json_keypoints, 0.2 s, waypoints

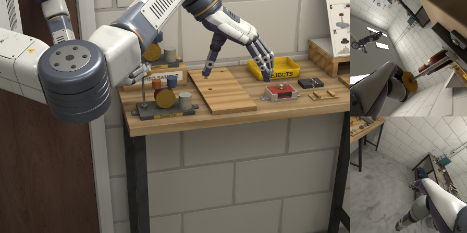R 621 -64 342, 0 0 -100, 100 0 0, 96, tips 15 -12 123, 21 106 124, 4 106 125, -13 107 122, -28 104 102. L 365 430 151, 73 64 24, -62 77 -17, 0, tips 15 -38 122, 18 -49 123, 6 -48 63, -10 -42 56, -22 -42 51. Base. Camera 604 -1065 757, -9 88 -46, 100 10 -2
{"right": {"points": [621.4, -64.5, 462.4, 563.4, -64.5, 342.4, 679.4, -64.5, 342.3], "thumb": [15.0, -12.0, 123.1], "index": [21.1, 105.6, 124.2], "middle": [4.0, 106.3, 125.3], "ring": [-12.5, 106.7, 121.6], "little": [-28.1, 104.4, 102.2]}, "left": {"points": [277.4, 353.5, 122.6, 359.0, 437.9, 149.3, 371.3, 422.5, 152.7], "thumb": [14.8, -38.1, 121.7], "index": [17.9, -49.1, 122.7], "middle": [6.0, -47.5, 62.9], "ring": [-9.7, -42.1, 56.2], "little": [-21.9, -41.7, 51.2]}, "base": [0.0, 0.0, 0.000]}

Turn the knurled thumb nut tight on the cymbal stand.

{"right": {"points": [621.4, -64.2, 462.4, 563.4, -64.2, 342.4, 679.4, -64.2, 342.4], "thumb": [14.9, -12.0, 123.1]}, "left": {"points": [266.9, 368.4, 120.5, 362.2, 436.5, 148.5, 371.5, 419.1, 151.9], "thumb": [19.5, -64.0, 110.3], "index": [22.1, -27.3, 111.0], "middle": [6.2, -46.3, 64.4], "ring": [-9.8, -41.6, 56.5], "little": [-21.6, -41.7, 51.2]}, "base": [0.0, -0.1, 0.000]}
